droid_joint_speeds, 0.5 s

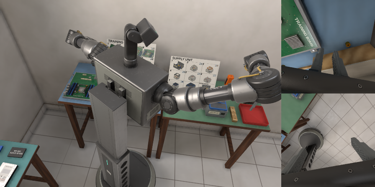R joints -15 130 15 114 -69 33 131, 400 -490 1321, 0 0 -100, 0 -100 0, 110. L joints 30 79 -69 72 -44 18 -3, 343 645 915, 16 -24 -96, 99 10 14, 22. Torso joints 931. Base. Camera -523 -547 2129, 53 44 -73, 67 -74 4

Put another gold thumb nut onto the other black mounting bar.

[0.01, 0.00, 0.00, 0.01, 0.00, 0.00, 0.00, 0.00, 0.36, -0.43, 0.04, -0.84, -0.42, 0.14, 0.42, 0.80, 0.000, 0.000, 0.000, 0.000]
